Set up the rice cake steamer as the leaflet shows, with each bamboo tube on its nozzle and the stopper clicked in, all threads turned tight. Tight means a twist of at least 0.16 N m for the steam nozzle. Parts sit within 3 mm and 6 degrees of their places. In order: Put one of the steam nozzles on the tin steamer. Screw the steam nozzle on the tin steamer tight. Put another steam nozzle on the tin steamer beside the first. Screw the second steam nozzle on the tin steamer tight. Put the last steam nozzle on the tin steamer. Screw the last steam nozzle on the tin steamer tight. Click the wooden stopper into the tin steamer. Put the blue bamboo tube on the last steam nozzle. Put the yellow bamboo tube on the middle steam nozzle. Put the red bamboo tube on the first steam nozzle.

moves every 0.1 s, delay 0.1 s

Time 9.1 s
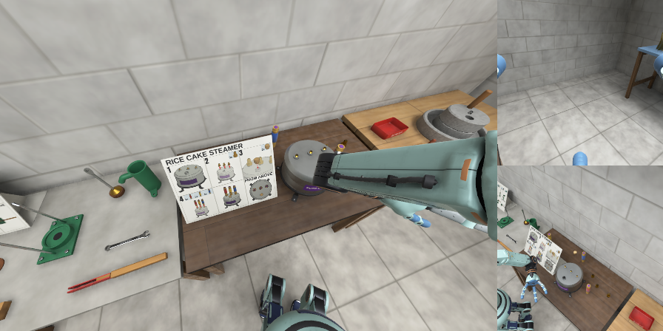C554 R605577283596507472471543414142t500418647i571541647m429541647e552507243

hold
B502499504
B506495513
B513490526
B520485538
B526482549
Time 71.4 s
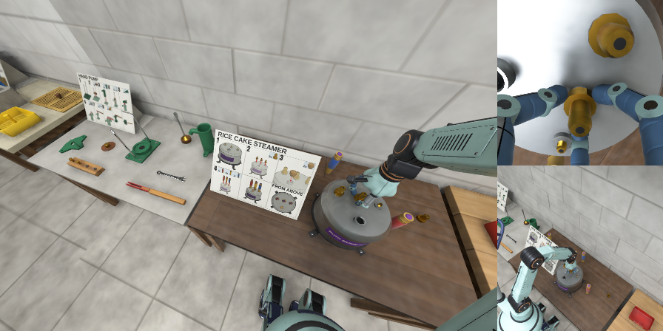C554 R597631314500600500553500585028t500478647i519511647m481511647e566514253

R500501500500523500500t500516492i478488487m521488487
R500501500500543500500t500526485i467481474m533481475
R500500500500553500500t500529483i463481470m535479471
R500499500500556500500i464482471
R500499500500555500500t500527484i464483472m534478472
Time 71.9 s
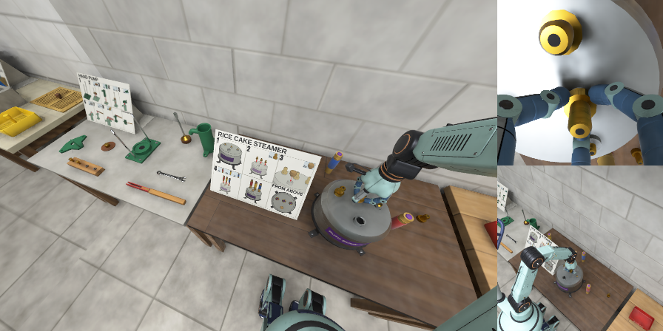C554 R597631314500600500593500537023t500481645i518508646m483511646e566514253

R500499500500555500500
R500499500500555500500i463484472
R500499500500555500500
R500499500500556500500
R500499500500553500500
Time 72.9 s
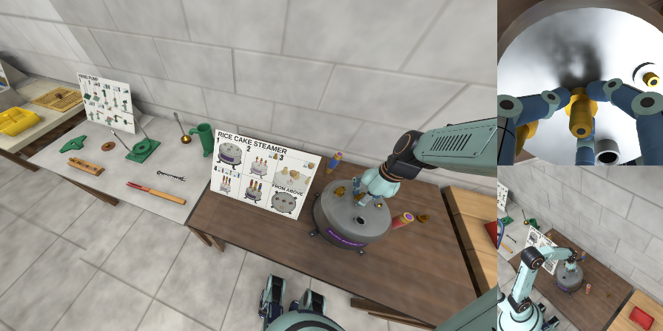C554 R597631314500600501524501403023t500482645i520504646m487515645e566514254

hold
Ri458493471m527469471
hold
Rt501526484i457494471m527467471
hold
Rt501526484i457496471m526466471
R500497500
Rt501525485i456497471m525465471
hold
R499497499t501525485i456498471m525464471
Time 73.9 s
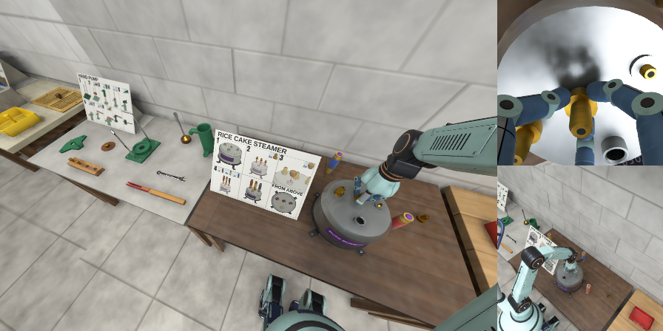C554 R597631314500600500516500401023t500481645i520504646m486514645e566514254

Rt501525485
Rt501514493i473496486m518481486
Rt500501500i499500500m501500500
Rt500498500i502501500m498501500
Rt500497500i502502500m496501500
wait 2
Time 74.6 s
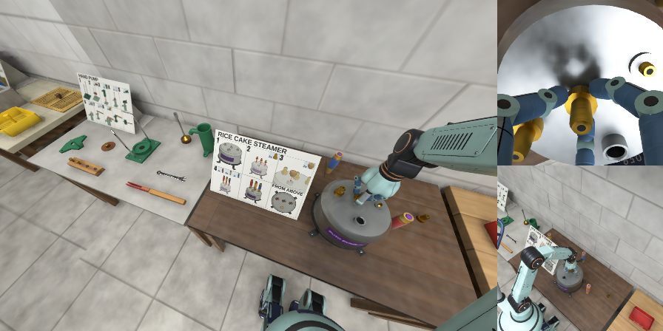C554 R597631314500600500515500401029t500478645i523505646m484516646e566514253

R500500500
Rt500501500i499501499
R500496500
R500488500
R504476499501499500500t500499500i500501500m499501500
R510463499502498499500t500497501i502504501m497500501
R524464498505490496500t500496501i501505501m496498501
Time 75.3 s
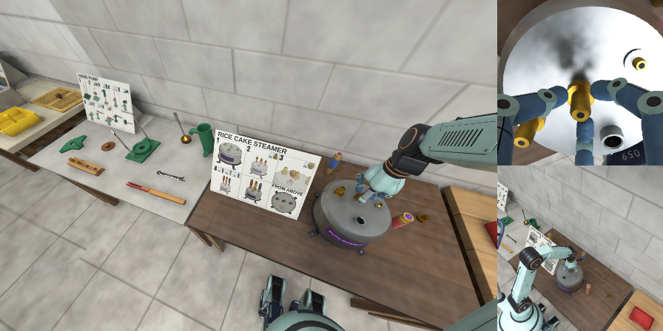C554 R598625314500600500515500401030t500478645i523507645m482516646e565512250

R542479497510478491500t500496501i501505501m496497501
R553496497512469486500m497498500
R554507497510464482500i500502500m498499500
R554515497506462481500
R554520498499461483500i500501500
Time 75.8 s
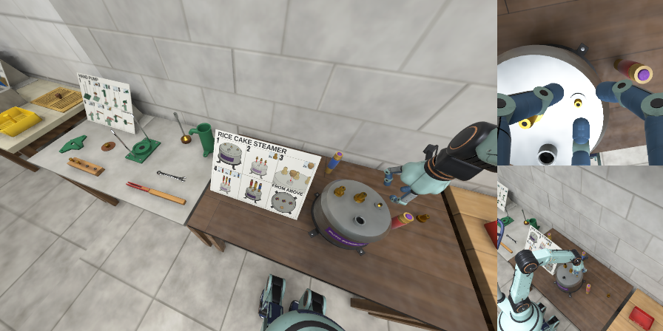C554 R620616313514597519555508417037t500474646i524512646m478514646e565509243

R555524498494461484500m499500500
R555528498491460485500
R555531498489459486500
R555534497488458486500
R554536497486458491500
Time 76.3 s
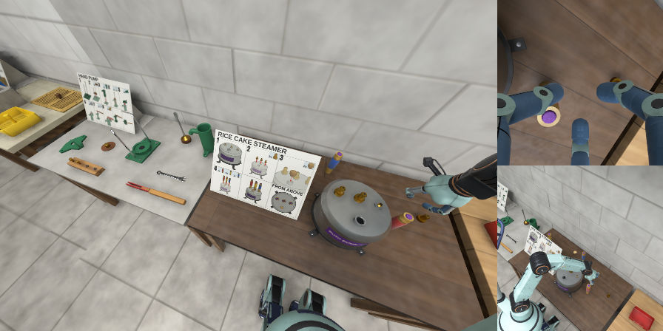C554 R647627312524594524594484469037t500474646i523513646m477514647e581518252

R550536498482460499500
R545534498482464505500
R539530498484468508500
R534526498488475509500
R531524499491482508500
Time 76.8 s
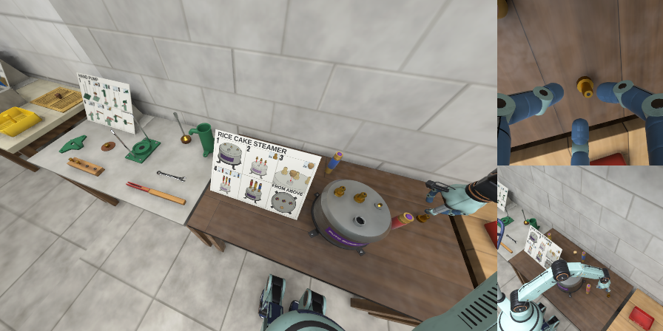C554 R673645310512599511588484545038t500474646i523513646m477514647e605541262

R525521499495489505500
R518516499498495502500
R511509499
R505503500500500500500
hold
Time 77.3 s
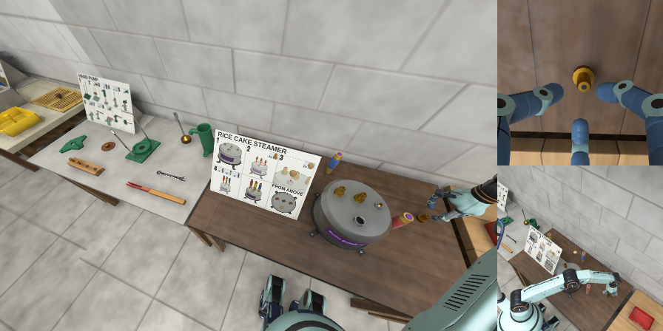C554 R686657309500600500575500566038t500474646i523513646m476514647e617562265

hold
hold
hold
R500501500
R500502500
hold
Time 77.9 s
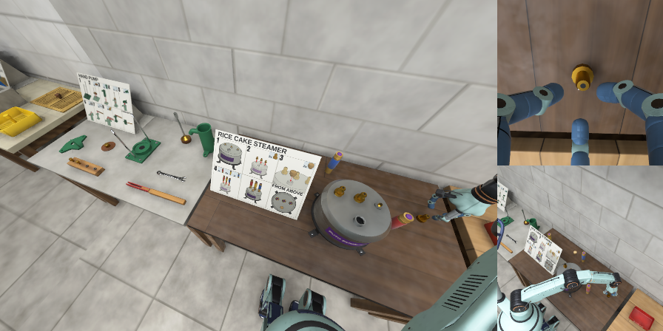C554 R687657309500600500575500566038t500474646i523513646m476514647e618563265

hold
R500500501
hold
R500502500
R501515501
R502527502
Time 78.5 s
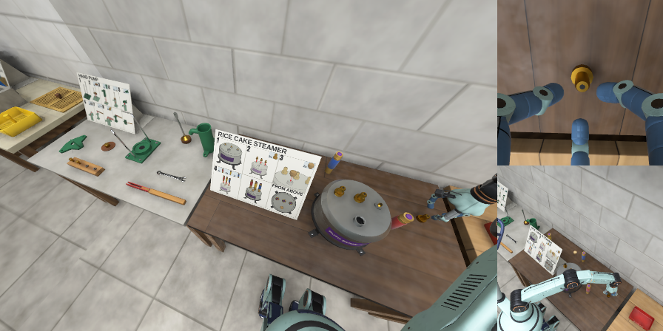C554 R687658309500600500575500566038t500474646i523513646m476514647e618563265

R501526502
R500517501
R500513500
R500512500t500504500i496498500m504497500
R500510500
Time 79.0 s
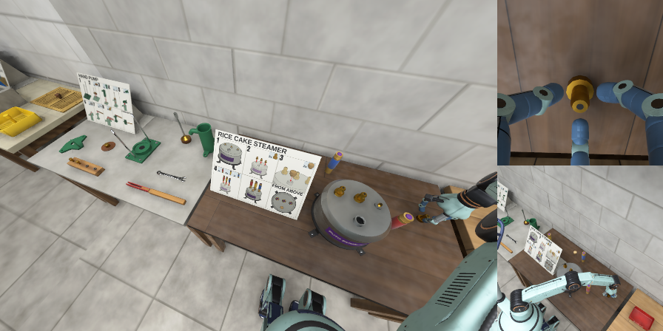C554 R687668310500600500575500566038t500474646i523513646m476514647e620570267

R500507500t500504500i496498500m504497500
Rt500504500i496498500m504498500
Rt500504500i496498500m504498500
Rt500504500i496498500m505498500
Rt500504500i496498500m505498500
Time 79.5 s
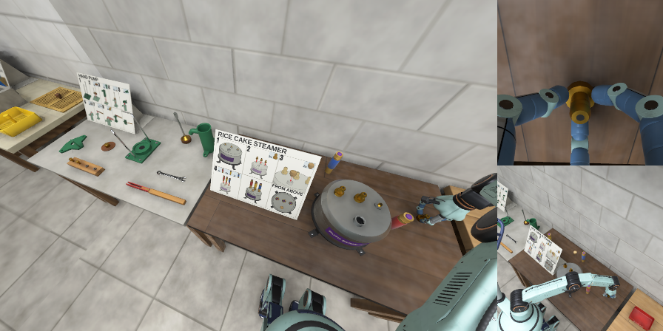C554 R687672310500600500575500566027t500479646i519511646m481511647e620572267

Rt500504500i496498500m505497500
Rt500504500i496498500m504497500
Rt500502500i496497500m500499500
Rt500505498i493496497m507496496
Rt500510495i487492492m515492491
hold
